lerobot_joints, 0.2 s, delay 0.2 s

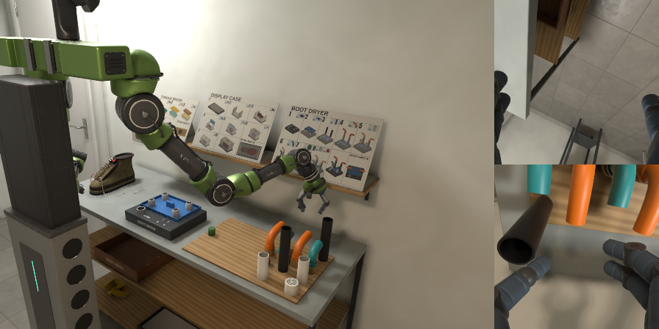R joints 29 34 73 -23 -74 -129, 641 -560 1033, 17 7 -98, -22 97 3, 52, tips 0 -35 145, 12 34 146, -12 34 146. L joints 48 -20 122 -28 -111 -35, 230 477 928, 21 38 -90, -94 -18 -29, 126, tips 0 75 145, 12 -74 147, -12 -74 147. Torso joints 737. Base. Camera -609 -1021 1700, 80 50 -35, 54 -84 4
{"right_j1.pos": 29.4, "right_j2.pos": 34.3, "right_j3.pos": 73.0, "right_j4.pos": -22.5, "right_j5.pos": -74.5, "right_j6.pos": -128.6, "right_grip.pos": 41, "right_thumb_x.pos": 0.0, "right_thumb_y.pos": -34.9, "right_thumb_z.pos": 145.1, "right_index_x.pos": 11.5, "right_index_y.pos": 33.7, "right_index_z.pos": 146.4, "right_middle_x.pos": -11.5, "right_middle_y.pos": 34.1, "right_middle_z.pos": 146.3, "left_j1.pos": 47.7, "left_j2.pos": -20.1, "left_j3.pos": 122.4, "left_j4.pos": -28.3, "left_j5.pos": -110.6, "left_j6.pos": -35.2, "left_grip.pos": 100, "left_thumb_x.pos": 0.0, "left_thumb_y.pos": 75.2, "left_thumb_z.pos": 145.4, "left_index_x.pos": 11.5, "left_index_y.pos": -74.1, "left_index_z.pos": 146.5, "left_middle_x.pos": -11.5, "left_middle_y.pos": -74.1, "left_middle_z.pos": 146.5, "t1.pos": 736.7, "forward.pos": 0.0, "left.pos": 0.0, "turn_left.pos": 0.0}

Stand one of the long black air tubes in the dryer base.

{"right_j1.pos": 33.6, "right_j2.pos": 42.5, "right_j3.pos": 58.4, "right_j4.pos": -27.4, "right_j5.pos": -72.1, "right_j6.pos": -115.0, "right_grip.pos": 41, "right_thumb_x.pos": 0.0, "right_thumb_y.pos": -34.4, "right_thumb_z.pos": 145.2, "right_index_x.pos": 11.5, "right_index_y.pos": 33.8, "right_index_z.pos": 146.3, "right_middle_x.pos": -11.5, "right_middle_y.pos": 34.9, "right_middle_z.pos": 146.3, "left_j1.pos": 47.7, "left_j2.pos": -20.1, "left_j3.pos": 122.4, "left_j4.pos": -28.3, "left_j5.pos": -110.6, "left_j6.pos": -35.3, "left_grip.pos": 100, "left_thumb_x.pos": 0.0, "left_thumb_y.pos": 75.2, "left_thumb_z.pos": 145.4, "left_index_x.pos": 11.5, "left_index_y.pos": -74.1, "left_index_z.pos": 146.5, "left_middle_x.pos": -11.5, "left_middle_y.pos": -74.1, "left_middle_z.pos": 146.5, "t1.pos": 736.7, "forward.pos": 0.0, "left.pos": -0.2, "turn_left.pos": 0.0}
